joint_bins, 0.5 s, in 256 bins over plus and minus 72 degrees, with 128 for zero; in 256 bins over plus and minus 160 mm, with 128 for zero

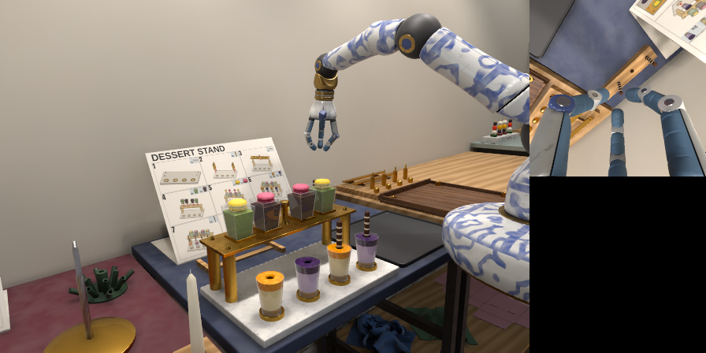R joints -19 46 -32 62 24 70 -24, 671 22 232, 13 -1 -99, 96 23 13, 26, tips 0 -21 146, 18 10 146, -18 10 146. Torso joints 525. Base. Camera -156 869 399, 78 -58 -22, -60 -80 -4

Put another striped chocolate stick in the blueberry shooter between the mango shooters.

147 161 134 87 132 132 128 47 128 128 128 128 128 128 128 128 128 128 128 128 128
